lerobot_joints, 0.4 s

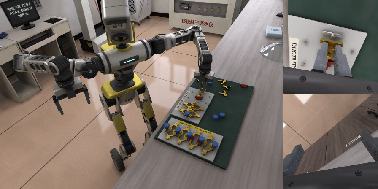R joints 12 115 13 117 -56 100 -149, 292 -362 297, 0 0 -100, 0 100 0, 110. L joints 101 95 -109 126 -95 84 149, 299 390 67, 0 0 -100, 88 47 0, 13. Torso joints 360. Base. Camera 1043 -392 881, -70 34 -63, 49 87 -8
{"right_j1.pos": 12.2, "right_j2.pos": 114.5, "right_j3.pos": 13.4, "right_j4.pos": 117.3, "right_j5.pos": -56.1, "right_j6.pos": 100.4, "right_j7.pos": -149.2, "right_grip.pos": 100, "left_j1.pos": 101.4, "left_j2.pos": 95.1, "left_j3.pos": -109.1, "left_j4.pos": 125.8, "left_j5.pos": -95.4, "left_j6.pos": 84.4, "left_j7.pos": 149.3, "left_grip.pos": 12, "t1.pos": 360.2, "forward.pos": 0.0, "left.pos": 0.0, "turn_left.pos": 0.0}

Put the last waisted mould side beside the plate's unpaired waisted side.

{"right_j1.pos": 12.2, "right_j2.pos": 114.5, "right_j3.pos": 13.4, "right_j4.pos": 117.3, "right_j5.pos": -56.1, "right_j6.pos": 100.4, "right_j7.pos": -149.2, "right_grip.pos": 100, "left_j1.pos": 99.5, "left_j2.pos": 94.8, "left_j3.pos": -110.4, "left_j4.pos": 125.2, "left_j5.pos": -97.0, "left_j6.pos": 81.7, "left_j7.pos": 149.2, "left_grip.pos": 0, "t1.pos": 360.2, "forward.pos": 0.0, "left.pos": 0.0, "turn_left.pos": 0.0}
